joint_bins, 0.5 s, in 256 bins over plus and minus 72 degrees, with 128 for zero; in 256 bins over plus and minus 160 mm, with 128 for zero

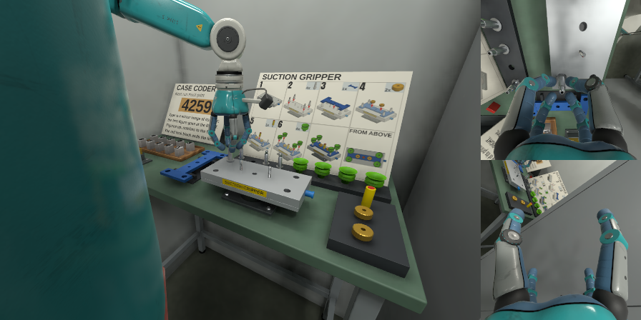R joints 19 36 20 121 101 -78 48, 420 -253 300, 39 91 -17, 91 -36 20, 126, tips 0 -73 123, 72 0 123, 0 72 123, -72 0 123. L joints 48 103 -63 120 -85 69 -76, 330 470 102, -1 0 -100, -29 -96 0, 24, tips 0 19 123, 19 0 123, 0 -19 123, -19 0 123. Torso joints 504. Base. Head 59 23. Camera 124 80 253, 47 79 -40, 86 -52 0

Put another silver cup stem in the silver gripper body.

128 128 128 128 128 128 128 255 128 128 128 128 128 128 128 128 128 128 128 128 143 116 128 113 132 143 126 50 128 128 128 128 128 128 128 128 128 128 128 128 129 128 128 128 128 128
